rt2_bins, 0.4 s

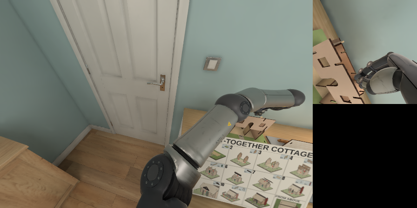R -365 -626 214, -28 0 -96, 9 -100 -2, 0, tips 13 41 102, 20 43 105, 4 37 103, -8 34 52. Base. Head -75 40. Camera 70 -85 631, 21 -74 -64, -96 -27 0

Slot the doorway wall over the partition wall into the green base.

0 130 128 129 128 128 128 254 126 114 135 130 135 132 129 135 133 128 128 126 116 128 128 128 128
